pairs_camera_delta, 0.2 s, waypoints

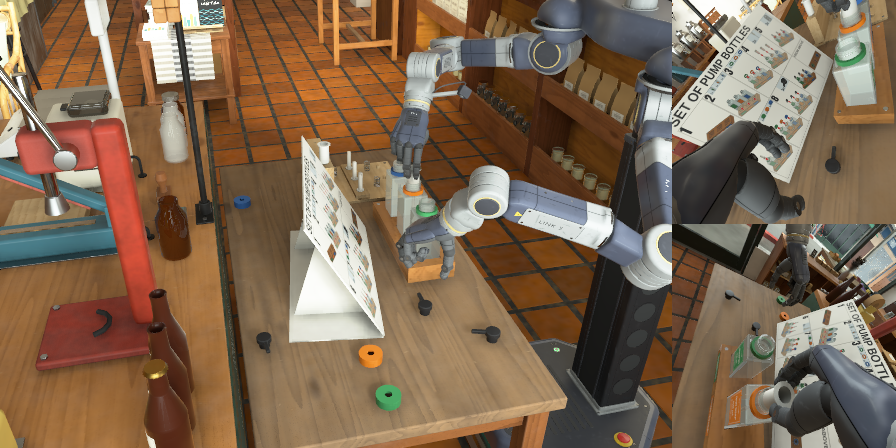R 181 -125 1478, 0 85 53, -31 50 -81, 19, tips 15 29 124, 24 64 125, 5 64 126, -10 43 56, -22 41 51. L 177 81 1237, 2 85 53, 79 31 -53, 57, tips 15 -11 124, 24 -83 126, 7 -83 126, -10 -40 66, -21 -39 60. Base. Camera 861, -2 -85 -52

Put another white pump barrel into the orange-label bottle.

R: position x=+0 y=+4 z=+2 rotation rx=-0.3 ry=+0.4 rz=-0.7 grip=-15 thumb thumb_x=+1 thumb_y=+10 thumb_z=-3 index index_x=-1 index_y=-5 index_z=-1 middle middle_x=+1 middle_y=-5 middle_z=-2 ring ring_x=+0 ring_y=-1 ring_z=+0 little little_x=+1 little_y=-1 little_z=+1 | L: position x=+0 y=+0 z=+0 grip=+1 thumb thumb_x=+0 thumb_y=+1 thumb_z=+0 index index_x=+0 index_y=+0 index_z=+0 middle middle_x=+0 middle_y=-1 middle_z=+0 ring ring_x=+0 ring_y=+0 ring_z=-1 little little_x=-1 little_y=+0 little_z=+0 | base forward=+0 left=+0 turn_left=+0.0
